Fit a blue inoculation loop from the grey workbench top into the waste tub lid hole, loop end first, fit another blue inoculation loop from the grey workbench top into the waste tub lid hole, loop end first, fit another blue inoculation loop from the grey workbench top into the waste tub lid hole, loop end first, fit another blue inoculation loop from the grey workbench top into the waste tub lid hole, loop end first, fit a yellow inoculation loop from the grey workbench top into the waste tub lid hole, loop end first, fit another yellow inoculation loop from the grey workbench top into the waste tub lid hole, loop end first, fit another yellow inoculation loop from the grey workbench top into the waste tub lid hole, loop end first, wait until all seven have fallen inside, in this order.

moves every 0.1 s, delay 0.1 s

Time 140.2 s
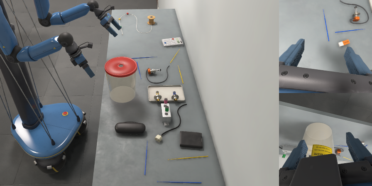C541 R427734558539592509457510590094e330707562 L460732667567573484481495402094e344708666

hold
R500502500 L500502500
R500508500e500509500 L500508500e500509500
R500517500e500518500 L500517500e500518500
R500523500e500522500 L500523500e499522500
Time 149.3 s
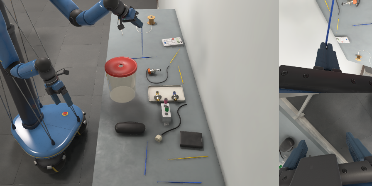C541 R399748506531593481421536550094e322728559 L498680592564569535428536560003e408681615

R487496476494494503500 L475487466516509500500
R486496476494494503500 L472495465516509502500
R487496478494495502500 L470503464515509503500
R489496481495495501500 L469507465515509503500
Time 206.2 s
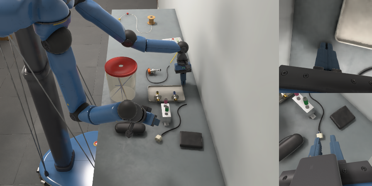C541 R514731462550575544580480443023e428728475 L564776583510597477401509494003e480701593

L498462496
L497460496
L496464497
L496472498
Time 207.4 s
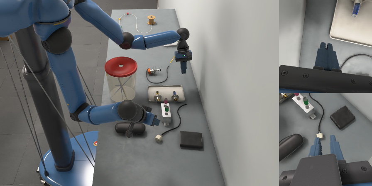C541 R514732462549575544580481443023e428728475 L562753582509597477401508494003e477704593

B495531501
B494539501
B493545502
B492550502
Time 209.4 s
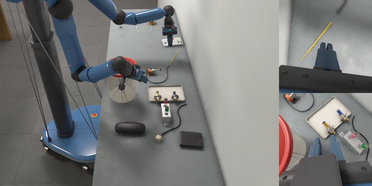C541 R502732536549575545581481444023e416728548 L548753656510597477401508493003e463704666

hold
hold
hold
L499498497499500500500
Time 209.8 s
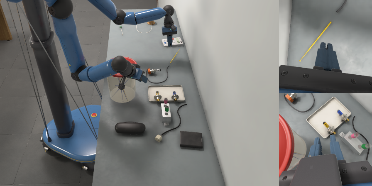C541 R502731537549575545581480445023e416728548 L548753657510597477401508493003e463704666

L493489488496500500500
L485479478492501500500
L480470469487502499500
L477464463485501499500
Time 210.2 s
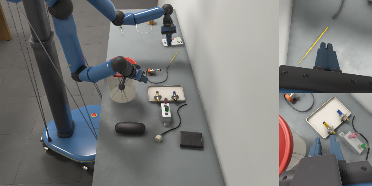C541 R502732536549575545581481445023e416728548 L546750653510596473401508492003e461707665

L475463460484501499500
L474464460484502499500
L474464460483502500500
L473463461483502500500
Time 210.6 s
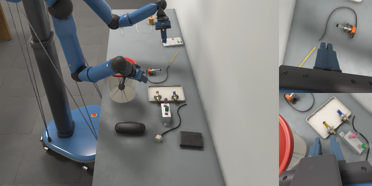C541 R502731536549575545581481445023e416728548 L535733635512586451401510492003e454712663

L472463462484502500500
L472463462484502500500
L472462461484502500500
L473461462484502500500
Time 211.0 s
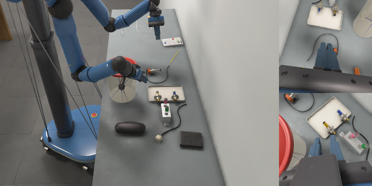C541 R502731536549575545581481445023e416728548 L523717618511572432401509493003e448716661

L474460464484502500500
L474460465485501499500
L473459465485501499500
L473458466485502499500
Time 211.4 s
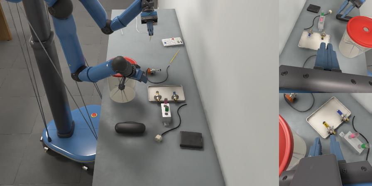C541 R502731536549575545581481445023e416728548 L512700602511555417401508493003e444718658

L473459466484502499500
L473461466484501500500
L472462465484501500500
L470465464484502499500
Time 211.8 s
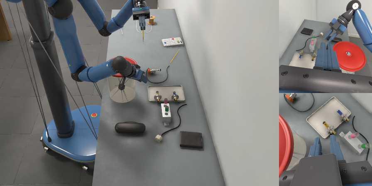C541 R502731536549575545581481445023e416728548 L500682587509535407401507493003e441719654

L468471462483503500500
L466477460482503501500
L464487460482503502500
L464496461483503502500
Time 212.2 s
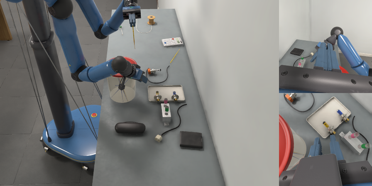C541 R502731536549575545581481445023e416728548 L488670573506514401400506495003e433722649

L469505466486502503500
L475511474489501503500
L486509486493500502500
hold
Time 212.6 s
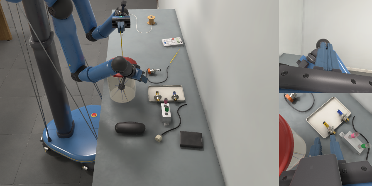C541 R502731536549575545581480445023e416728548 L472670555503489401400501497003e420726650

L500501500
hold
L500500500499500500500
L499499500493502500500
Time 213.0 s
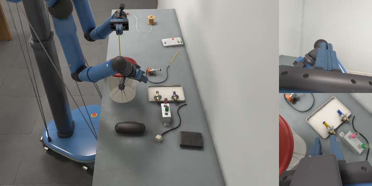C541 R502731536549575545581480445023e416728548 L471671554503487401400500497003e418726651

L499500500485503500500
L501501501482503501500
L501500502482503501500
L500500502482503501500
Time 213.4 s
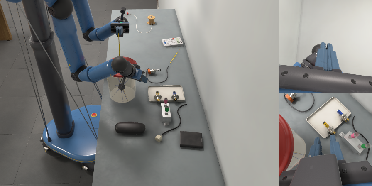C541 R502731536549575545581480445023e416728548 L471671554500472404400499500003e415727652

L500501502481504501500
L501501502481504500500
L501500502482503500500
L500500503482503501500
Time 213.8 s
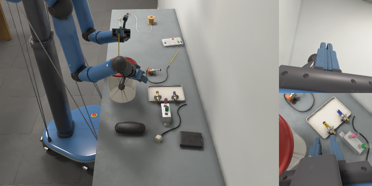C541 R502731536549575545581480445023e416728548 L471671555496447415400499506003e415727652

L500501504483503501500
L501500502489502500500
L500499501
hold
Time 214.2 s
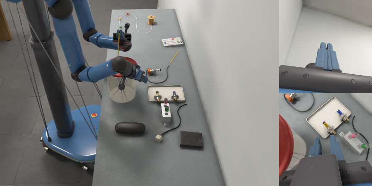C541 R502731536549575545581480445023e416728548 L471672556493428431401500510003e417726649

hold
hold
L500500500
L500500499504500500500
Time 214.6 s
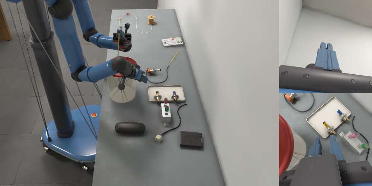C541 R502731536549575545581480445023e416728548 L471671557492427433401500511003e417726649

L499499497511500499500
L499498497516500498500
L499498498517500498500
L499499498517500498500
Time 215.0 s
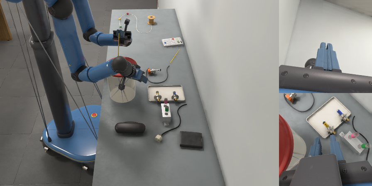C541 R502731536549575545581481445023e416728548 L471671555491440421401500511003e416727650

L498499498517500498500
L499499498517500498500
L499499497518500498500
L499499498518500498500
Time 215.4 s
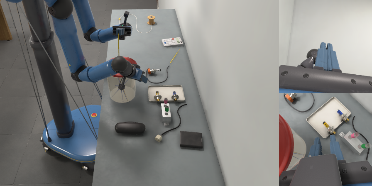C541 R502731536549575545581480445023e416728548 L471671555490459409401500511003e417727651

L499500499517500498500
L499500499517500498500
L499500499518500498500
L500500499518500498500
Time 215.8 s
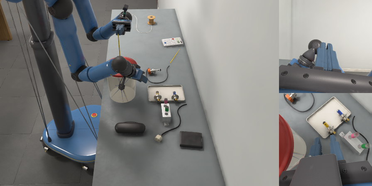C541 R502731536549575545581480445023e416728548 L470671554489488401401500511003e422725649

L500500499517500498500
L499500500513500499500
L499500501507500500500
L500499501502500500500
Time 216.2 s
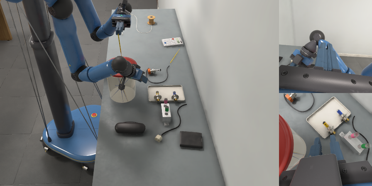C541 R502732536549575545581481445023e416728548 L470671554489510401401500511003e430722644

L500499500
hold
L500500500497500500500
L500500500491500501500
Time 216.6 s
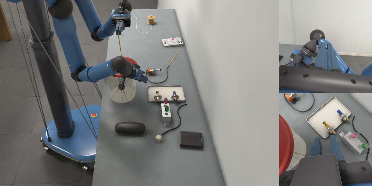C541 R502731536549575545581480445023e416728548 L470670554489510401401500511003e430722643

L501500501487500501500
L501499502487500501500
L501499502487500502500
L501500502486500502500
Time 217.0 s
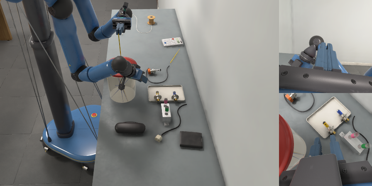C541 R502731536549575545581480445023e416728548 L471670554489492401401500511003e425724647

L501500501489500501500
L501500501
hold
hold
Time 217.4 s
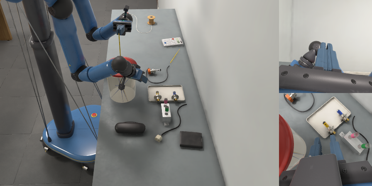C541 R502731536549575545581480445023e416728548 L471671555489480403401500511003e421725649

hold
L497501499504500500500
L496503499507500499500
L497507501505500499500
L499513502
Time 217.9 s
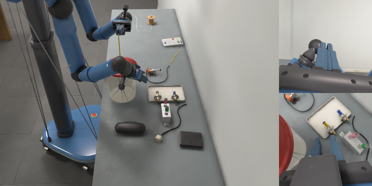C541 R502731536549575545581480445023e416728548 L470671554489485402401500511003e422725649

L500526503
L500539504
L500545505
L500544504501500500500
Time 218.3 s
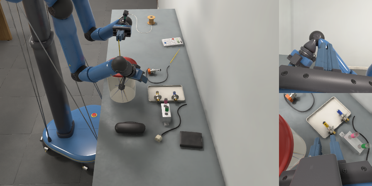C541 R502731536549575545581481445023e416728548 L470682556489487401401500511003e417727653

L500538498507500500500
L500533493513500499500
L499529492516500498500
L499528494516500498500
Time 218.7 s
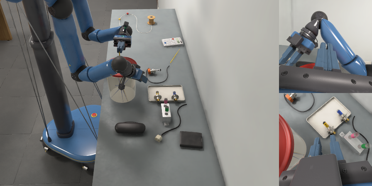C541 R502731536549575545581480445023e416728548 L470700555489496401401500511003e413728655

L500527498514500498500
L500526501511500499500
L500521503
L500516503502500500521
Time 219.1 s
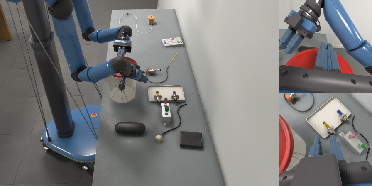C541 R502731536549575545581480445023e416728548 L470712554489517402401500511003e414727654

L500508502
L500502501
hold
hold
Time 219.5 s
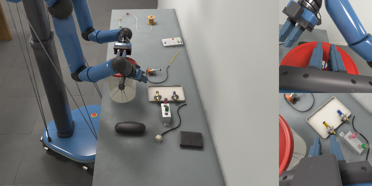C541 R502731536549575545581480445023e416728548 L470716555489518402401500511024e413728655

hold
hold
hold
hold
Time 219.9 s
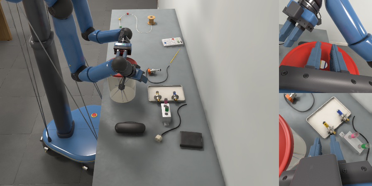C541 R502731536549575545581480445023e416728548 L470716555489518402401500511024e413728655

hold
hold
hold
hold
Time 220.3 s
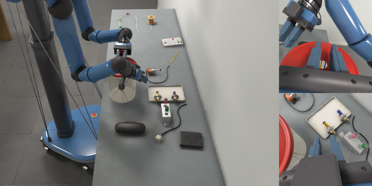C541 R502731536549575545581480445023e416728548 L470716555489518402401500511024e413728655

L514494512506500497500
L529489525513500494500
L536489531517500493500
L538492533518500493500
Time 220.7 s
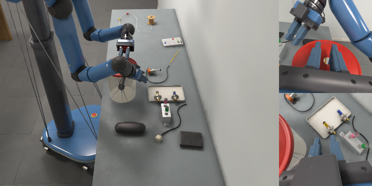C541 R502731536549575545581480445023e416728548 L476714560490528404401503511024e418727653

L538496534518500493500
L536502533518500493500
L534510532518500493500
L533515532519500493500
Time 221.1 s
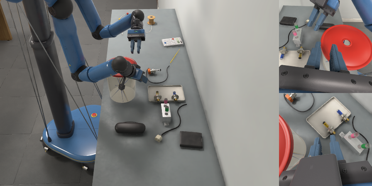C541 R502731536549575545581480445023e416728548 L492712574495553415401511513024e432723650

L533520532519499494500
L532523531519499494500
L531526531519500495500
L530526531519500495500
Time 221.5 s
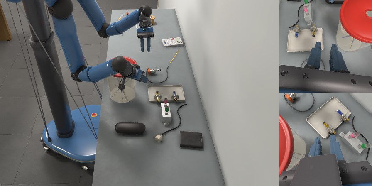C541 R502731536549575545581480445023e416728548 L505719587500572430402515515024e441718650

L529526531519500495500
L528526531519501494500
L528525532518501494500
L528524533518501495500
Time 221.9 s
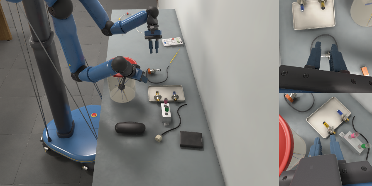C541 R502731536549575545581480445023e416728548 L520732602507590456404518522024e447715649

L528522534519501495500
L527521534519501494500
L526521533519502494500
L526521533519502494500
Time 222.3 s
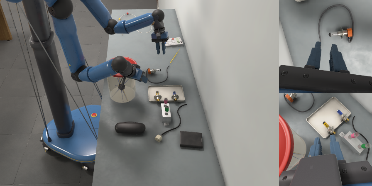C541 R502731536549575545581480445023e416728548 L532742617513597482406518528024e452712648

L525521533519502495500
L523523533519502495500
L522525531518502495500
L520527529518502496500
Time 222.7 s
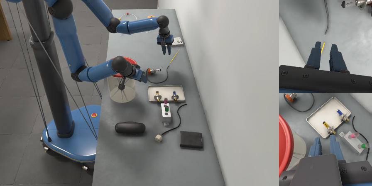C541 R502731536549575545581480445023e416728548 L543752632519598509408515536024e456709648

L517527526518502496500
L514525521516502496500
L508516511510502497500
hold
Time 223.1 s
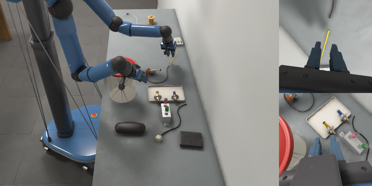C541 R502731536549575545581480445023e416728548 L550764643524591533410509542024e459706646

hold
L499500500
hold
hold
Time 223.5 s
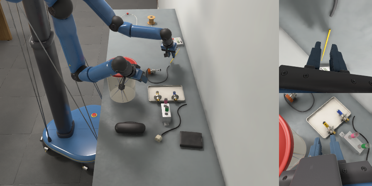C541 R502731536549575545581480445023e416728548 L551765644526590536410509543024e459706646

L500513501500499500500
L500524501
L500522501
L500514500
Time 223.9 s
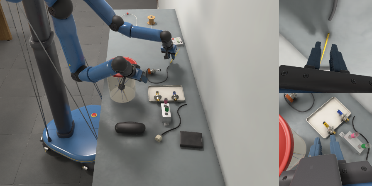C541 R502731536549575545581480445023e416728548 L551770644525590536410508542024e460705646

L500508500
L500504500500500500476
L499502500
L499502500
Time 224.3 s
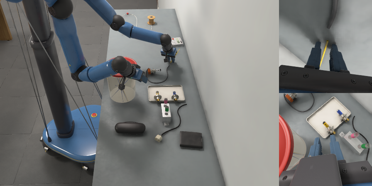C541 R502731536549575545581480445023e416728548 L551775645525590536410508542024e461704645

hold
hold
hold
hold
